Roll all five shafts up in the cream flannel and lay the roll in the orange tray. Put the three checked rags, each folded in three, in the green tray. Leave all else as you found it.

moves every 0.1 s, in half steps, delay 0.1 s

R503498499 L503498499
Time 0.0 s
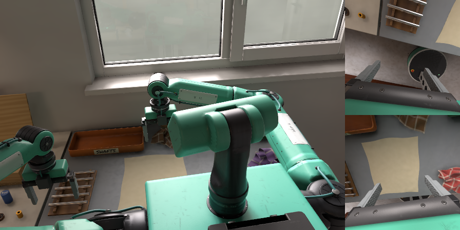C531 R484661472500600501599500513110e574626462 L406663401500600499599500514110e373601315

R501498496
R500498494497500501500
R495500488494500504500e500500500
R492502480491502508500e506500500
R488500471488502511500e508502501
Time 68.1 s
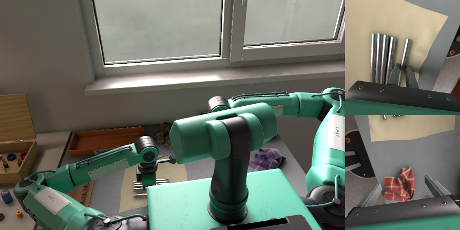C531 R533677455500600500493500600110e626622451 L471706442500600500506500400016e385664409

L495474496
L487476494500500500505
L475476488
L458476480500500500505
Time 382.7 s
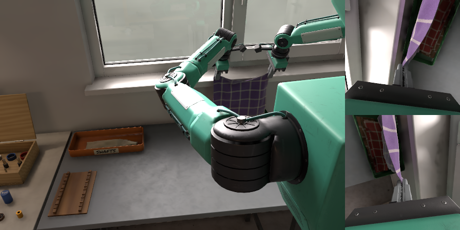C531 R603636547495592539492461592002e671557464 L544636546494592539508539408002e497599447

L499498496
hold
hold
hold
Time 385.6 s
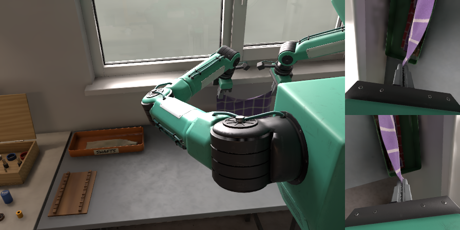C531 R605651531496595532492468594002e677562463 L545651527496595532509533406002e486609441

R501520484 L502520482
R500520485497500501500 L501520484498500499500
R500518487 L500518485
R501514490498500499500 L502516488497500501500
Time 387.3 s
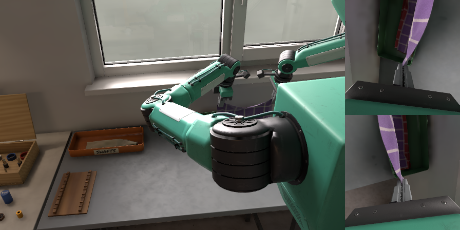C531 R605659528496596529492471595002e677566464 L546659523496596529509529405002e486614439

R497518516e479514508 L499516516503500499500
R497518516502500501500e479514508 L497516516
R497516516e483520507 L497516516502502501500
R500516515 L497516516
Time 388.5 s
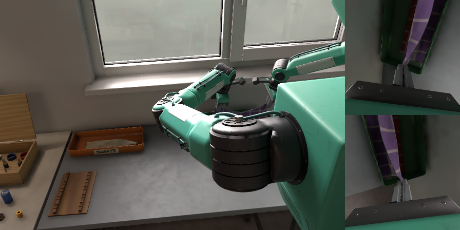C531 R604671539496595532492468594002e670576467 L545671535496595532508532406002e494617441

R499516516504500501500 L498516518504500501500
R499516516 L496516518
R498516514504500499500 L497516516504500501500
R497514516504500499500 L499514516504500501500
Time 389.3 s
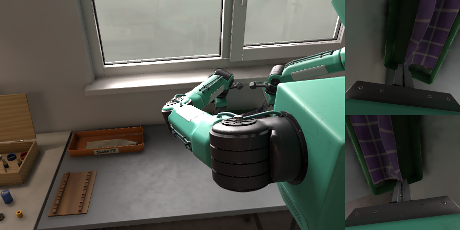C531 R603679548495593536492463593002e665585469 L544679544495593536508536407002e502619443

R497502501502500501500 L499502504
hold
hold
R501498498
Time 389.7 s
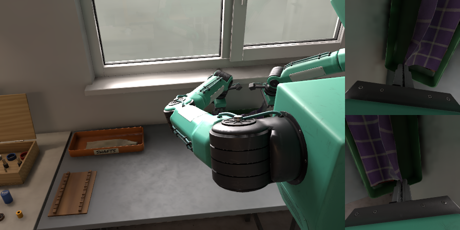C531 R603680549495593537492463592002e663585469 L544681546495593537508537408002e503620443

hold
hold
hold
R500502500 L500502500
R501508503 L499510502
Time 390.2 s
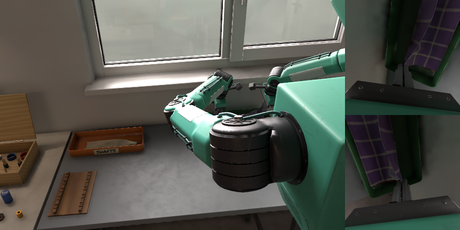C531 R603681549495593537492463592002e663585469 L544681546495593537508537408002e503620443

R499516502 L499516502
R499518502 L499518502
R500518500 L500518500
R501516498 L499516496
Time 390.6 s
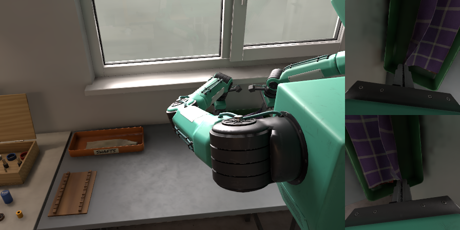C531 R603684550495593537492463592002e662588469 L544684547495593537508537408002e505621443

R499512489498500499500 L499512489497500501500
R500510481496500499500 L500508481496500501500
R501508477494500498500 L502508473494500498500e499502502
R502508473492500499500 L503508472492500498500e498500499
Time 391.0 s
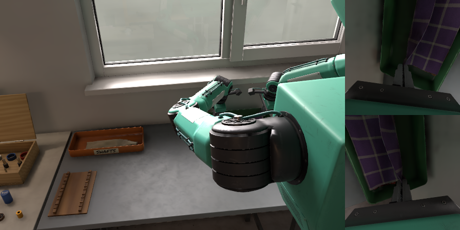C531 R603687549495593536492464593002e662591469 L544687545495593535508536407002e505622443

R502506473492500499500 L503506472492500499500
R504506474492500498500 L503506472492500499500
R504506474492500498500 L502506473494500498500
R503506476494500500500 L502504475494500498500
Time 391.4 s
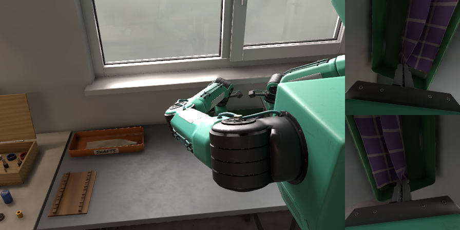C531 R604689544496595530492470595002e663591469 L544689539495595530509530405002e503623442

R503504476494500500500e497504501 L502504475494500500500
R502504475494500498500 L502504473494500498500
R500502475496500499500 L502504473494500498500
R502504475496500499500 L502504475
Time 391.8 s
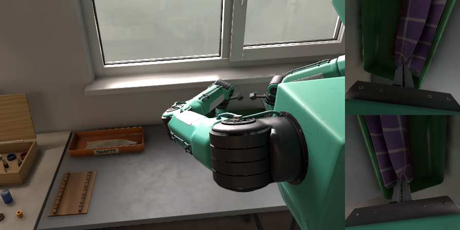C531 R604691539497597525491474596002e664590469 L545691534496597526509526404002e500625440

R503506476 L502506475496502501500
R503506478496500501500 L501508477
R502504482 L502506482498500499500
R502504488 L502502486
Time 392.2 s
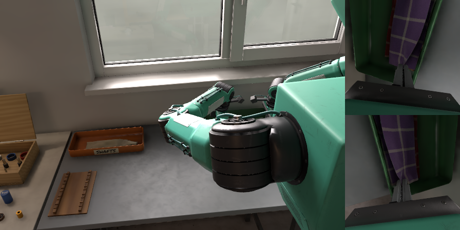C531 R604693534497597523491477597002e666590468 L545693530497597523508523403002e498626439

R501502492 L501500492
hold
hold
hold
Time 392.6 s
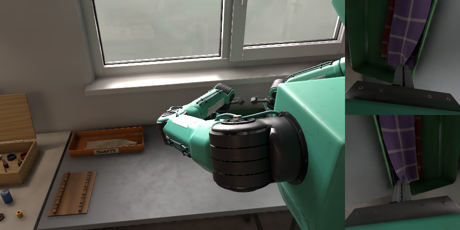C531 R605694533497597522492478597002e667590468 L545694528497597522509523403002e497627438

hold
hold
L501496498
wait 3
R501502496494500498500 L500502494494500498500
R502508494489500496500 L501508490488500498500
R500512494486500498500 L501510490486500498500
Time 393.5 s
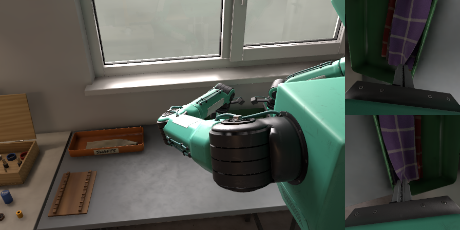C531 R605694532497598521491479597002e666591468 L545694528497598521509521403002e497627438

R500510494488500498500 L501510490488500498500
L498504493492500499500
R499498496498500499500 L499500496
hold
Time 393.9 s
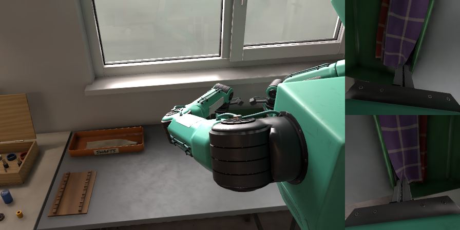C531 R605696532499599513491487599002e664594468 L545696526498599512509512401002e501627439

hold
R499498496500500500510 L501496496500500500510
R499496496
L499496496
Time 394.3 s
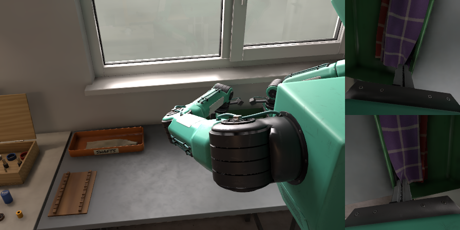C531 R605696531499599512491488599004e664594468 L546696526498599512509512401004e501627439

hold
hold
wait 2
R501496498 L501496498
R501492498 L501492498
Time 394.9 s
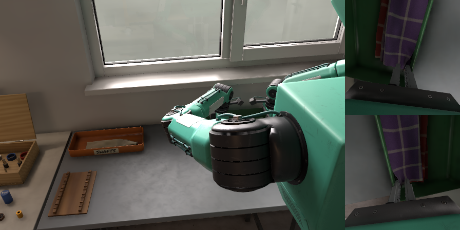C531 R605696531499599512491488599012e664594468 L545696526498599512509512401012e500627439

R501488498e494492500 L499488497
R499486496 L499484496
R499482496 L499482496
R501480496 L499482497
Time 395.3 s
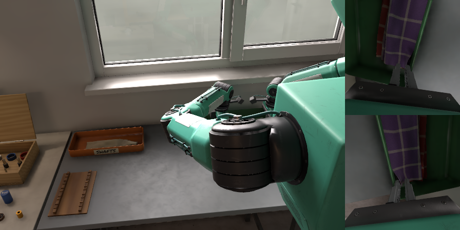C531 R605694531499599512491488599012e664592469 L546693526498599512509512401012e500626439

R501478496 L499480496
R500478494 L500478494
R502476486 L502476486
R502472480 L502472480e485488500
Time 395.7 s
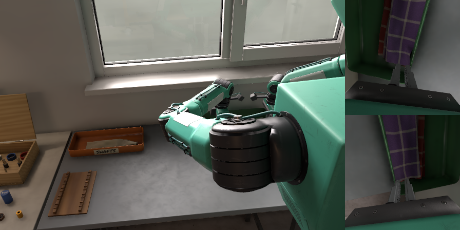C531 R605690530498599512491488599012e665589469 L545689525498599512509512401012e498625440

R502470480 L502470482
R501470484 L500470485
R501470490 L501470490
R502470494 L501470492
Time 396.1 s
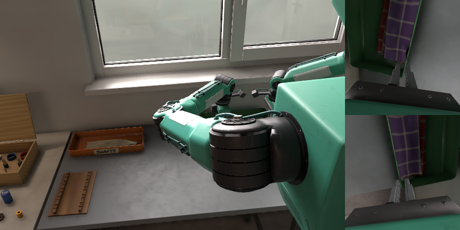C531 R605683527499599512491487599012e669584468 L546683522498599512509512401012e494623439

R500470494502500501500 L500470494502500501500
R500468494e503482499 L500468494
R500466494e501478498 L500466494502500501500
R501464496502500501500 L499464496
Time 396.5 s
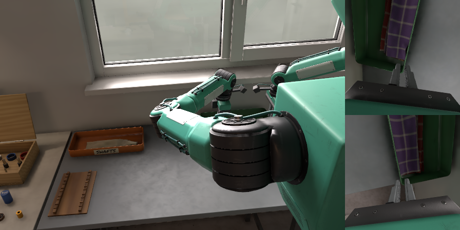C531 R605677526498599513491487599012e671580468 L546677521498599513509513401012e492621439

R501466496 L501464498503500499500
R501468496502500501500 L501466498504500499500
R501472498 L501472496
R499478497502500501500 L499480497
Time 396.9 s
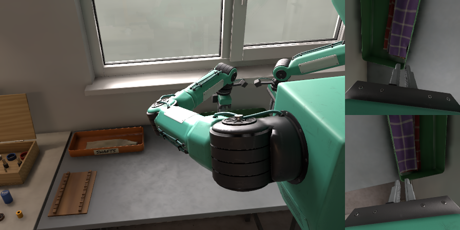C531 R605670526498599515491485599012e673575467 L546670521498599515509516402012e490618439

L499488497
hold
L501498498
hold
R501496498
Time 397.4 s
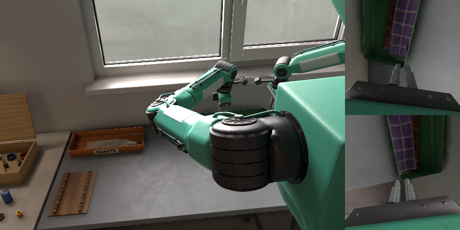C531 R605668526498599515491485598012e674574466 L546668521498599515509515402012e489617439

hold
hold
R499496497
hold
hold
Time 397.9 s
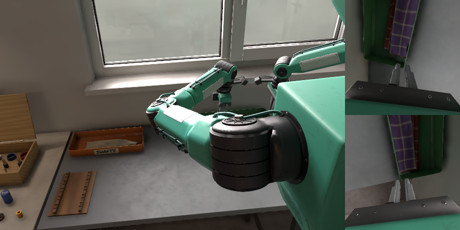C531 R605668526498599515491485598012e674574466 L546668521498599515509515402012e489617439

hold
R493504502 L506504502
R486512506 L514512509
R475522511498500499500 L522522516498500499500
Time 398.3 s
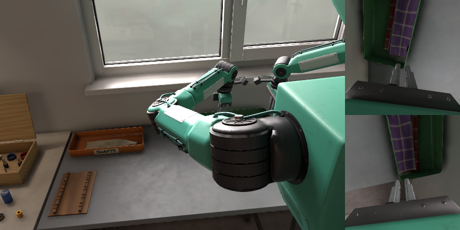C531 R604669527498599515491485598012e673574467 L547669521498599515509515402012e490617440

R470528514496500499500 L525528521496500501500
R470532514496500499500 L525532521496500501500
R474534515498500499500 L521532519498500499500
R479534514498500499500e454538506 L516532516498500499500
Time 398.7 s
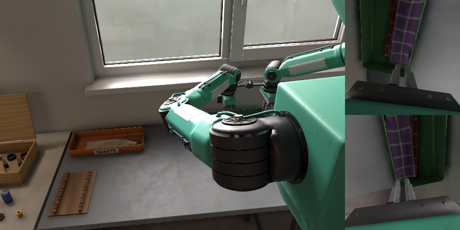C531 R598675530498599512491487599012e665580469 L552676526498599512509512401012e499618442

R484534512498500499500 L512534514498500499500
R489534513498500499500 L506536513498500499500
R494536513497500501500 L503536511498500499500
R497538510497500501500 L501538511498500499500
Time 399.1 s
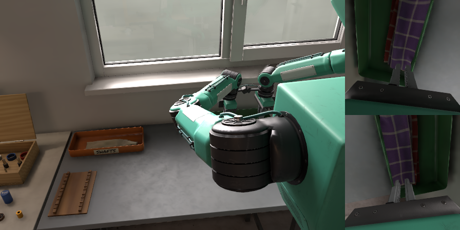C531 R595684534499599510491490599012e658588469 L554684530499599510509510401012e507620444

R499540508498500499500 L499540508498500499500
R499542508498500499500e461540498 L499540508498500499500
R498540508498500499500e462538494 L498540506498500499500
R500530506 L497532503498500499500
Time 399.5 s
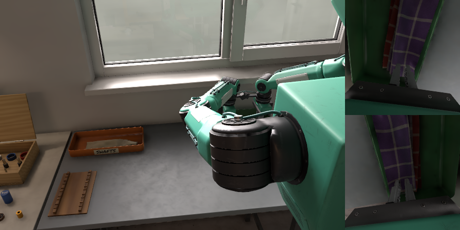C531 R595693536499600508491492599012e652596469 L554693533499600508509508401012e515622445

R500524500498500499500 L499524502
R502510501 L500510500
R501502498
L497498495
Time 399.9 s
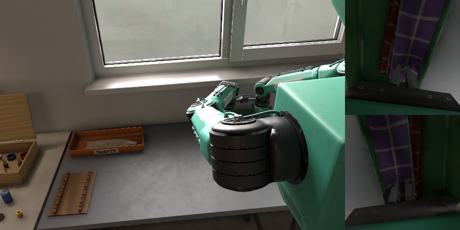C531 R595698537499600506491494599012e649601468 L554698534499600507509507401012e521623445

hold
hold
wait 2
R499500497 L499498496
R499502497 L499500496
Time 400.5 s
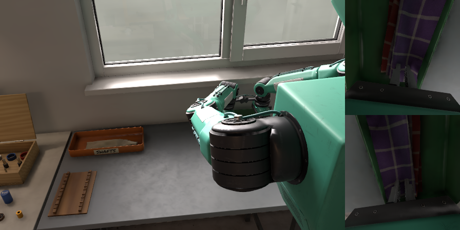C531 R595698537499600507491493599012e649601468 L554698534499600507509507401012e520623445

R499504496 L499502496
R501504496 L499504496
R501504496 L501504496
R501504498 L501504496
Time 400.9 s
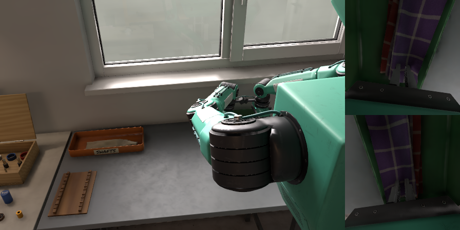C531 R595699537499600507491493599012e648602468 L554699534499600507509507401012e521624445

R501504498 L499502496
R499504496 L499502496
R499504496 L499502496
R501504496 L499504496
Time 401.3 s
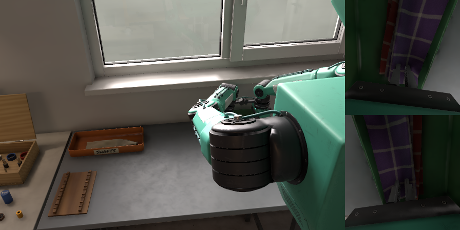C531 R595701537499600507491493599012e648603468 L554701534499600507509507401012e522624445

R501504498 L499504496
R501502498 L501504496
R501502496 L499504496
R501504496 L499502496
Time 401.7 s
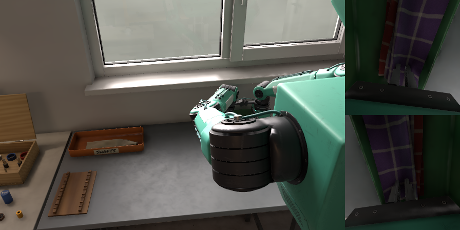C531 R595702537499600507491493599012e647604468 L554702534499600507509507401012e523624445

R501504498 L499502496
R499502497 L499502496
R499502496 L497502495
hold
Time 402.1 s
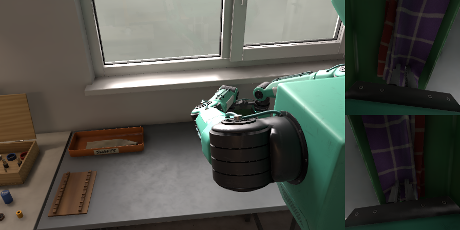C531 R595703537499600507491493599012e646605468 L554703534499600507509507401012e524624444

hold
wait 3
R501500496 L498498493
hold
R499500496
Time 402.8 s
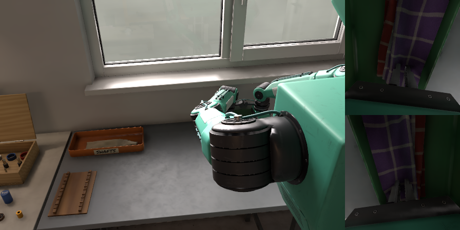C531 R595703537499600507491493599012e646606467 L554704534499600507509507401012e524625444

R501498496
hold
R501498498
R499498497
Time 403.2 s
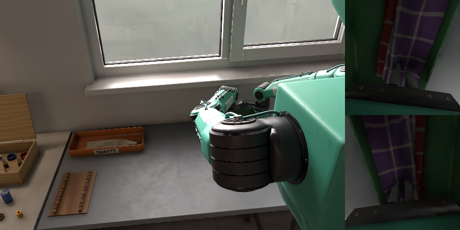C531 R595703537499600507491493599012e647606468 L554704534499600507509507401012e524625444

hold
hold
R501498498
R500498500502500501500 L498498499
R499498504 L499498502
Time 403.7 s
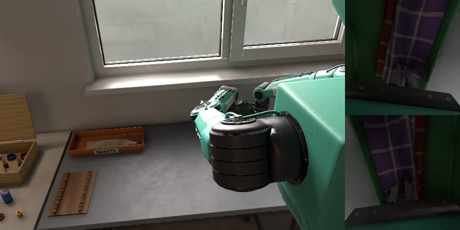C531 R595703537499600507491493599012e646606467 L554704534499600507509507401012e524625444

R500498506504500499500 L499496504502500501500
R498498506 L499496504
R498496508 L499496504504500501500
R498496508502500501500 L499496504
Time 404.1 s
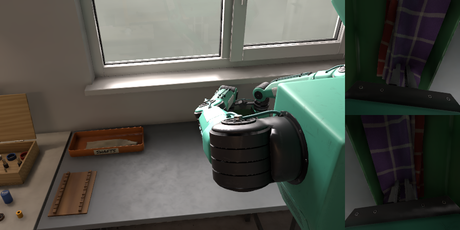C531 R595703539499600509491491599012e646606467 L554704536499600508509508401012e527624445

R500498506504500501500 L497498503502500501500
R500498506 L499496502502500501500
R500498506504500501500 L499496502
R498496506 L499496504504500501500
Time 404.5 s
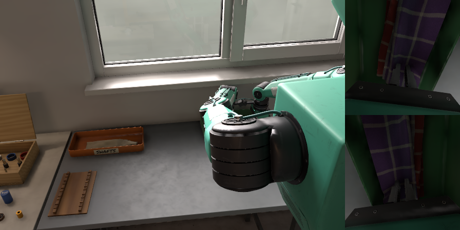C531 R594703541498599510491490599012e644607467 L554704538498600510509510401012e531622445

R502496507503500499500 L500496500e552480502
R500498506503500499500 L497496497e552478500
L499496491e543482497
R500498500502500501500 Le520494496
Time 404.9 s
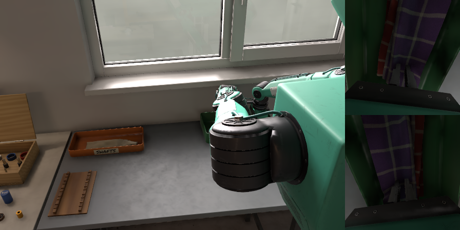C531 R594703543499599512491488599012e643608467 L554704540498599511509511401012e542618446

R499496497 L497494491502500501500
hold
hold
hold
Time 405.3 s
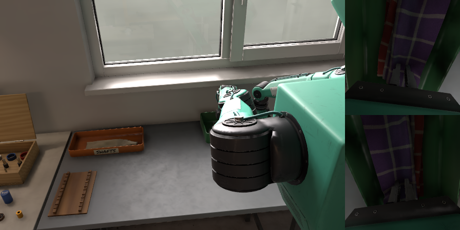C531 R594703544498599512491487599012e643608467 L554704540498599512509512401012e546616446

hold
Le482508503
L495496490
hold
hold
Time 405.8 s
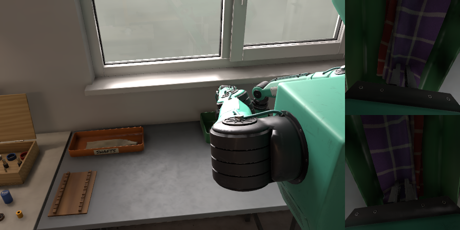C531 R594703544498599512491487599012e643608467 L553704540498599512509512401012e545616446

L499494491
hold
R501496496 L498492493e472512502
R501492496 L498488493e443524501
R499486497 L497484491e430524496
R499478496502500501500 L497478489e438514497
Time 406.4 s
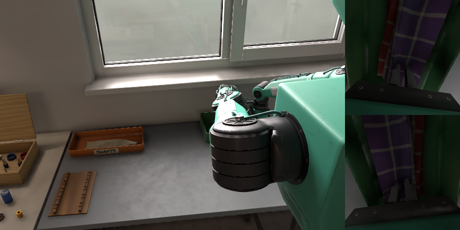C531 R594703543498599512491487599012e643608467 L553703541498599512509512401012e539618446

R500472494 L499470489503500499500e453508497
R504468495502500501500 L503462490e466500495
R502460494 L501460490502500501500
R505456491503500499500 L499454489504500501500
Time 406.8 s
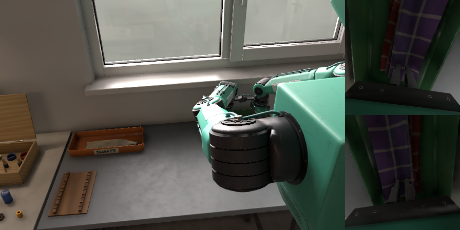C531 R594698543498599514491486599012e647603468 L553698539498599513509513401012e525621446

R506450487504500499505 L496448486504502499505
R508444482504500501500e532456506 L493442483504502499500
R512442481504500501508e530454505 L492444481502500501504
R515446480e529456501 L490446478502500501500
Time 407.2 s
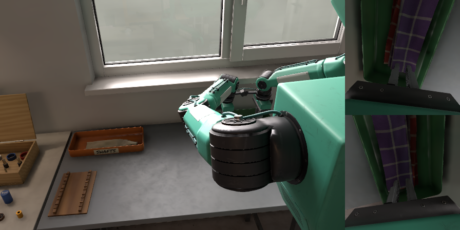C531 R595688541498599516491484598017e654593469 L552687537497599516508516402017e513621445

R514452477502500501507 L491452476503500499507
R516456478502500501500 L489456475503500499500
R517456478502500501510 L488456473502500501510
R521456475502500501500 L488456471502500501500
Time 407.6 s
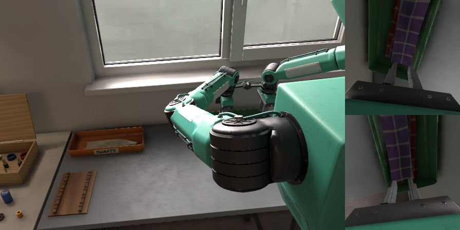C531 R599677537498598519491481598028e662583469 L550677532497598518509518402028e502619443

R522458471502500501512 L486458470502500501512
R524460472503500499500 L483460469502500501500e461486490
R526462471503500499514 L481462467502500501514
R527462469502500501500e535468488 L482462465503500499500
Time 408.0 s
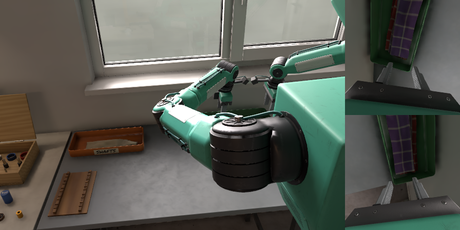C531 R603668532497598521491479597050e671575467 L547668526497598520508520402050e493617441

R529464467502500501517 L481464462503500499517
R532464464502500501500 L479466460502500501500
R535468463502500501519 L479468460502500501519
R537470463 L478470457502500501500
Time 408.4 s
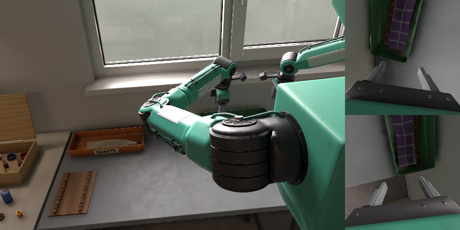C531 R609661525497597523491477597081e681568463 L543660518497597522509522403081e483616437

R532474464503500499510 L477474459502500501510
R526480471 L481480467
R517486480 L488486477
Re501492498
